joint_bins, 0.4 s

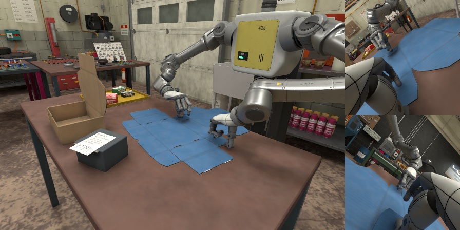R joints 32 52 -51 117 110 -35 -58, 477 -48 28, 1 55 -83, -1 83 55, 25, tips 15 23 121, 17 81 123, 6 47 80, -11 43 72. L joints 39 67 -59 123 94 -44 -42, 478 183 6, 0 -13 -99, 0 99 -13, 29, tips 15 -19 121, 17 -81 123, 6 -47 80, -11 -44 72. Torso joints 702. Base. Camera 989 639 383, -50 -78 -38, -84 54 1

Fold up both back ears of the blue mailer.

128 128 128 128 128 128 128 96 128 127 128 128 128 128 128 128 128 128 128 128 130 125 127 130 123 128 136 66 128 128 128 128 128 128 128 128 128 128 128 128 128 128 128 128
